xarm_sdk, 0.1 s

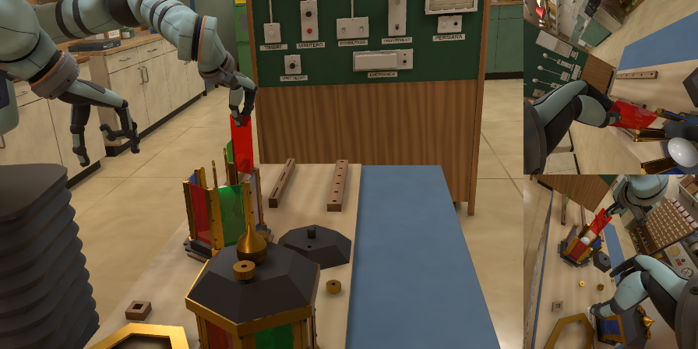R 409 -250 289, 0 0 -100, 80 60 0, 40, tips 13 3 104, 13 75 105, 5 37 62. L 568 38 248, -13 18 -98, -64 -77 -5, 0, tips 13 -34 104, 18 -44 106, 4 -45 105. Base. Camera 665 -912 491, -6 93 -35, 100 4 -8
right.set_servo_cartesian([409.2, -249.9, 289.1, 179.9, 0.0, 127.0])
right.set_gripper_position(424)
right.move_thumb(12.6, 3.2, 104.3)
right.move_index(13.0, 75.3, 105.3)
right.move_middle(5.2, 36.7, 62.0)
left.set_servo_cartesian([568.4, 37.6, 248.0, -176.8, 12.1, -39.2])
left.set_gripper_position(0)
left.move_thumb(13.2, -33.7, 104.3)
left.move_index(18.0, -43.8, 105.9)
left.move_middle(3.7, -45.0, 105.1)
base.move(0.0, 0.0, 0.0)

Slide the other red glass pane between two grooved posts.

right.set_servo_cartesian([409.2, -249.8, 289.1, 179.9, 0.0, 127.0])
right.set_gripper_position(426)
right.move_thumb(12.5, 3.1, 105.0)
right.move_index(13.0, 75.1, 105.3)
right.move_middle(5.2, 36.7, 62.1)
left.set_servo_cartesian([567.7, 36.3, 230.5, -176.8, 12.2, -39.2])
left.move_thumb(15.4, -48.5, 98.5)
left.move_index(16.7, -33.0, 101.6)
left.move_middle(4.1, -41.2, 102.9)
